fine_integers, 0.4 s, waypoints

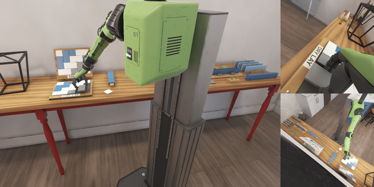R 149 -688 45, -2 9 -100, 94 -35 -5, 45, tips 15 16 124, 24 77 125, 6 77 125, -10 44 56. Base. Camera 396 437 628, -49 -71 -51, -83 55 2
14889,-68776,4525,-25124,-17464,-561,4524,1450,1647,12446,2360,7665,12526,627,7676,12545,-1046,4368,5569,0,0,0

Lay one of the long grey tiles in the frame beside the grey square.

15067,-68925,3675,-25520,-17553,-210,3032,1577,3148,12236,2345,6960,12440,590,6952,12322,-1044,4371,5562,1,0,2
